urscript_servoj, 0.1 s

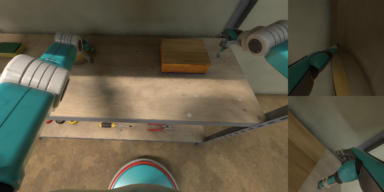R joints 91 55 -74 76 57 -36 36, 556 -255 92, 33 10 -94, 94 -6 32, 63, tips 10 -8 81, 14 69 82, 3 70 83, -8 70 80, -19 69 68. L joints 87 16 -33 13 21 -28 -24, 599 290 17, 23 51 -83, -96 26 -11, 13, tips 46 -57 57, 20 -77 77, 4 -82 82, -13 -77 78, -28 -65 67. Torso joints 22. Head 2 60. Camera 182 2 364, 49 2 -87, 4 -100 0
servoj([1.5856, 0.9646, -1.2863, 1.3218, 0.9871, -0.6210, 0.6342]) # right
rq_move(0) # right
set_thumb([0.010, -0.008, 0.081]) # right
set_index([0.014, 0.069, 0.082]) # right
set_middle([0.003, 0.070, 0.083]) # right
set_ring([-0.008, 0.070, 0.080]) # right
set_little([-0.019, 0.069, 0.068]) # right
servoj([1.5264, 0.2875, -0.5725, 0.2264, 0.3736, -0.4818, -0.4137]) # left
rq_move(205) # left
set_thumb([0.046, -0.057, 0.057]) # left
set_index([0.020, -0.077, 0.077]) # left
set_middle([0.004, -0.082, 0.082]) # left
set_ring([-0.013, -0.077, 0.078]) # left
set_little([-0.028, -0.065, 0.067]) # left
set_torso([0.022])
set_head([0.0354, 1.0455])

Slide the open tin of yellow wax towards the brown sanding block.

servoj([1.5871, 0.9651, -1.2859, 1.3229, 0.9875, -0.6223, 0.6340]) # right
servoj([1.5182, 0.3273, -0.6654, 0.2643, 0.4572, -0.5050, -0.3929]) # left
rq_move(207) # left
set_thumb([0.045, -0.057, 0.057]) # left
set_index([0.020, -0.076, 0.077]) # left
set_little([-0.029, -0.065, 0.067]) # left
